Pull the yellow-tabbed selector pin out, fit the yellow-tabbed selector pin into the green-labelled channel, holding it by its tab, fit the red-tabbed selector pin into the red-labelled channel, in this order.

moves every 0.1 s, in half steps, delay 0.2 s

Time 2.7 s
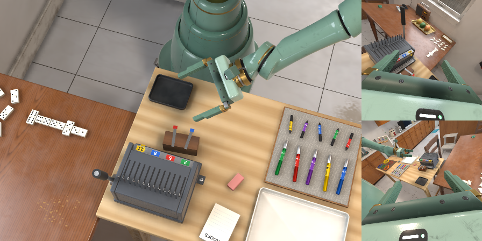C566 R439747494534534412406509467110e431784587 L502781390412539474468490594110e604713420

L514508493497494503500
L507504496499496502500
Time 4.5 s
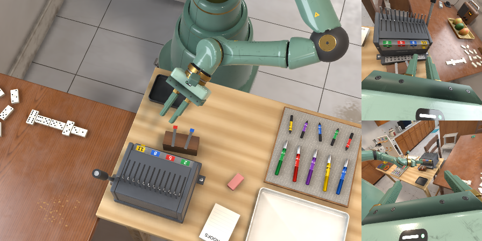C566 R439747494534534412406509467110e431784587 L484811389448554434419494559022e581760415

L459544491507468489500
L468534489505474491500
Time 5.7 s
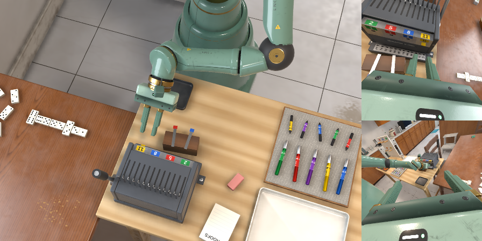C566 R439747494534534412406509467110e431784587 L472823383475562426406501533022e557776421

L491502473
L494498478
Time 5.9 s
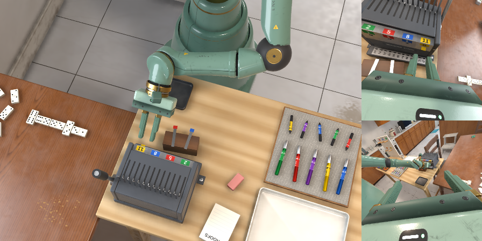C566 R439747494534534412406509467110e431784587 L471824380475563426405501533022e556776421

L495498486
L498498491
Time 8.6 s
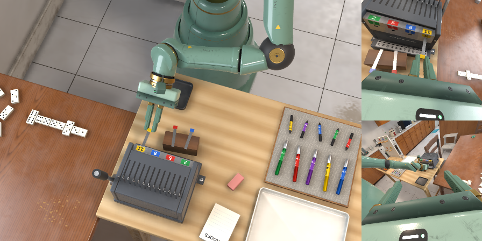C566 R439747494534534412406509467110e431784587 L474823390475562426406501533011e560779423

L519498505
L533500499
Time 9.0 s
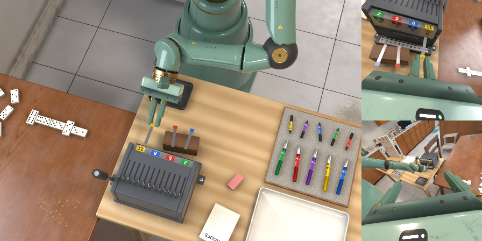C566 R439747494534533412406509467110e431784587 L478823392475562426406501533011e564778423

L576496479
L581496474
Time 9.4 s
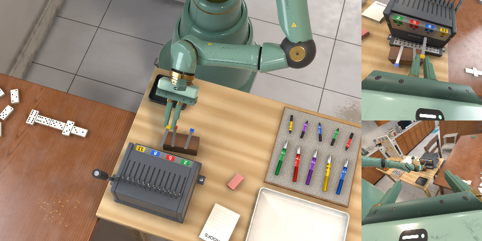C566 R439747494534533412406509467110e431784587 L492823389475562426406501533011e577770420

L547498477
L532498482
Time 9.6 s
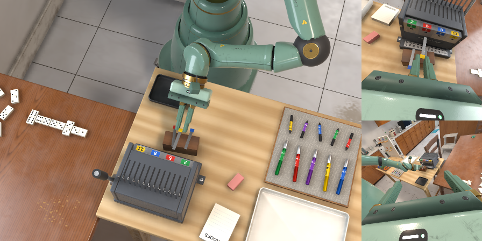C566 R439747494534533412406509467110e431784587 L500823386475562426406501533011e583765419

L519498484
L509500490
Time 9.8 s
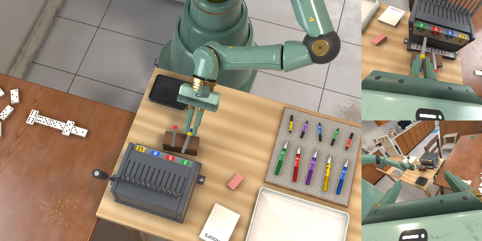C566 R439747494534533412406509467110e431784587 L504822383475562426406501533011e586762418

hold
hold
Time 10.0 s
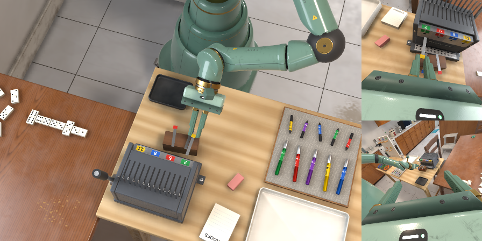C566 R439747494534533412406509467110e431784587 L506822382475562426405501533011e586761418

hold
hold
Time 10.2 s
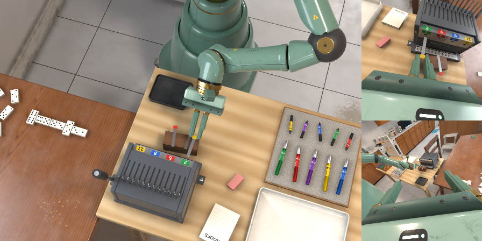C566 R439747494534534412406509467110e431784587 L506823382475562426405501533011e586761418

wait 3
L498500493
L495500488
L495500486
L497502489
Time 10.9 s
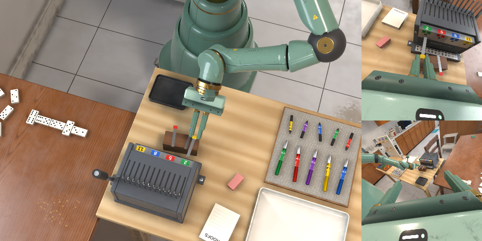C566 R439747494534534412406509467110e431784587 L505823381475562426405501533011e586761418

L498502493
L498502493
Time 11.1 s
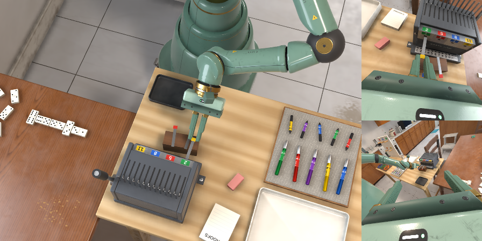C566 R439747494534534412406509467110e431784587 L505823379475562426405501533011e585761418

L498500493
L498500493
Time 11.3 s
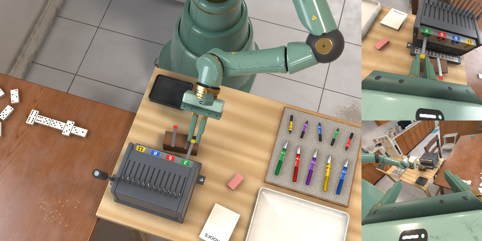C566 R439747494534534412406509467110e431784587 L505823379475562426405501533011e585761418

L498498493
L498498493
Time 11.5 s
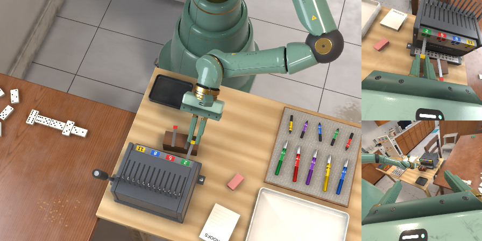C566 R439747494534534412406509467110e431784587 L504823378475562426405501532011e585761417

hold
hold
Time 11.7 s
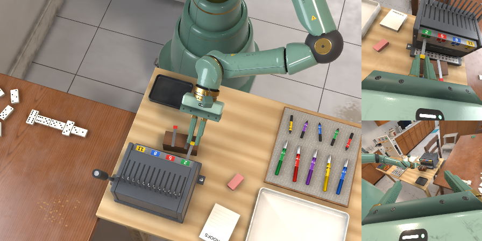C566 R439747494534534412406509467110e431784587 L504823377475562426405501533011e585761417

hold
L498500491
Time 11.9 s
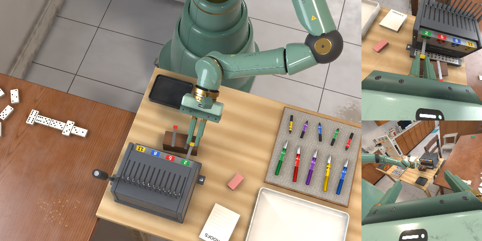C566 R439747494534534412406509467110e431784587 L504823377475563426405501533011e585761417

L495500480
L494500478
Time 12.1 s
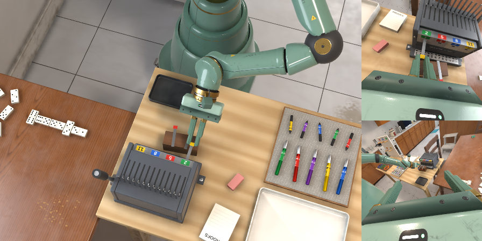C566 R439747494534534412406509467110e431784587 L504823377475562426405501533011e584761417

L494500478
L494500478
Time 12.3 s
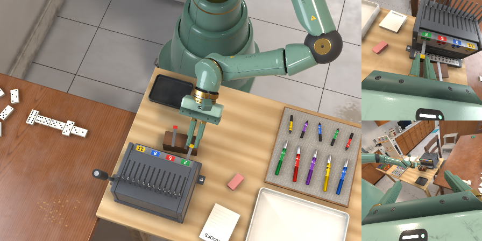C566 R439747494534534412406509467110e431784587 L503823374475562426405501533011e584761417

L492498477
L492498475
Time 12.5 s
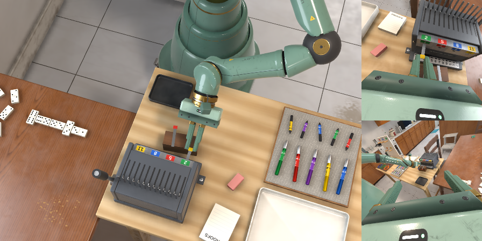C566 R439747494534534412406509467110e431784587 L502823372475562426406501533011e583761417

L492498475
L494500478
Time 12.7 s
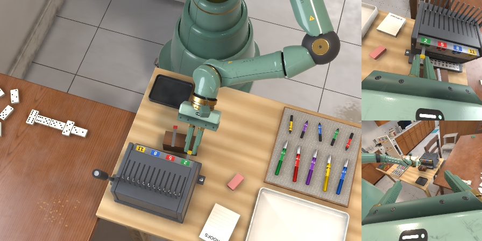C566 R439746494534533412406509467110e431784587 L502823370475563426406501533011e582762416

L493498480
L496498484
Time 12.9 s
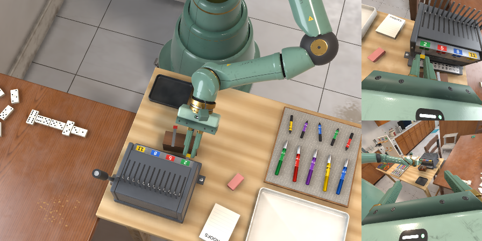C566 R439747494534534412406509467110e431784587 L501823367475563426406501533011e581762416

L497498489
hold
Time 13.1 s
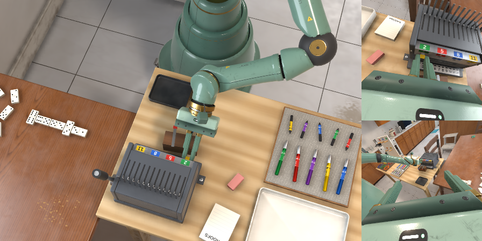C566 R439747494534533412406509467110e431784587 L500823366475563426406501533011e580762416

hold
hold
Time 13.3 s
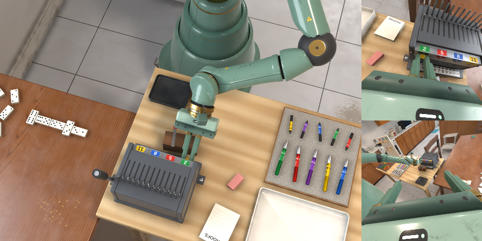C566 R439746495534533412406509467110e431784587 L500824365475563426406501533011e580762416

L499498496
L501500498498500501511
hold
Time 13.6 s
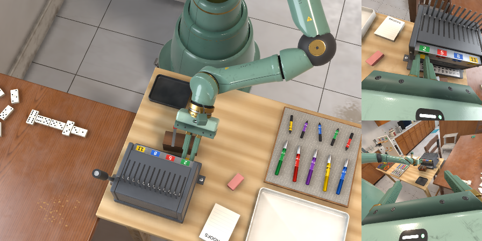C566 R439746494534533412406509467110e431784587 L500824365475563426405501533011e580762416

L500500500
hold
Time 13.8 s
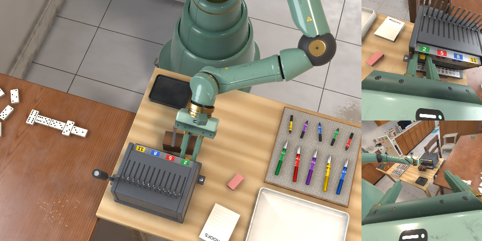C566 R439747494534533412406509467110e431784587 L500823365475562426405501533022e580762416

L501500504
L505500514
L509500527
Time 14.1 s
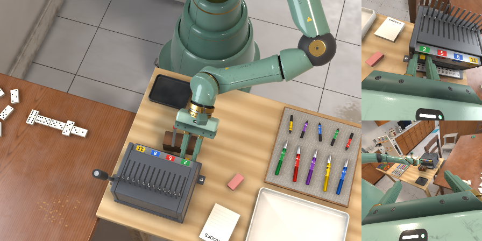C566 R439747494534534412406509467110e431784587 L500823365475562426405501533022e580762416

L512496540501498498500
L508492554501496498503e505500503
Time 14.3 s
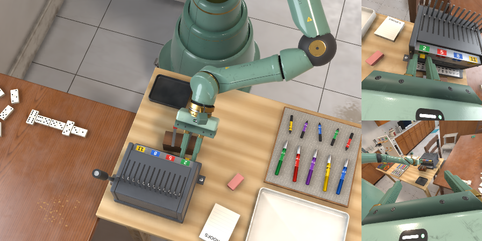C566 R439747494534534412406509467110e431784587 L501824367475562426406501533022e582762416

L496492567502490501500
L486494577502486501504
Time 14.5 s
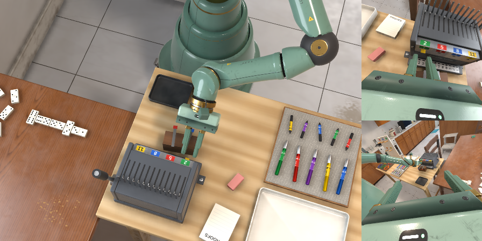C566 R439747494534534412406509467110e431784587 L502823372476562426405501532022e582762417

L474498582502484499500
L467502578501484498500
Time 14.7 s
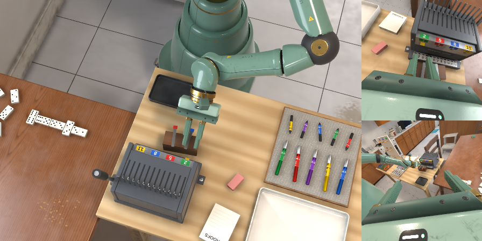C566 R439747494534534412406509467110e432784587 L501822379478563425404501528022e581765418

L466508565501484498500
L472510550502486499500
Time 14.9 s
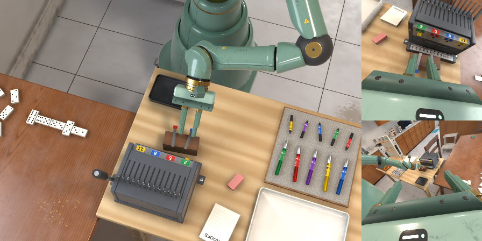C566 R439747494534534412406509467110e432784587 L498822388483563424403501523026e576772422

L482510535502488501500
L490508522500492500500
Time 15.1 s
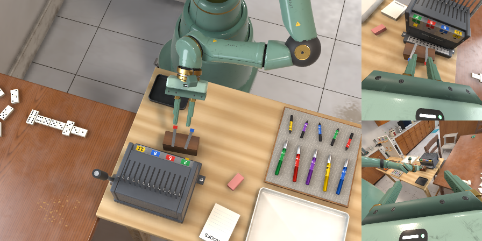C566 R439747494534534412406509467110e432784587 L495823394488564424402502517026e571778425

L495506511500496500500
hold
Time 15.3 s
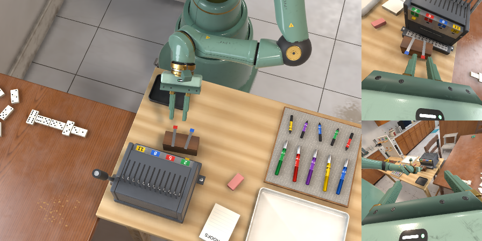C566 R439747494534534412406509467110e432784587 L493824397490564424401501513026e569781428

hold
hold
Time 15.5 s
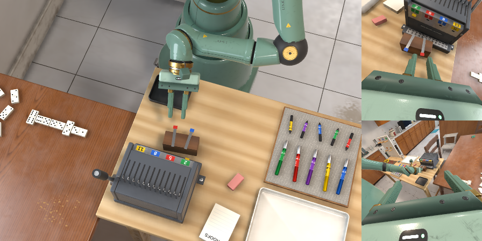C566 R439747494534534412406509467110e432784587 L493825398491564424401501512026e568782428

L498512491
L496526484
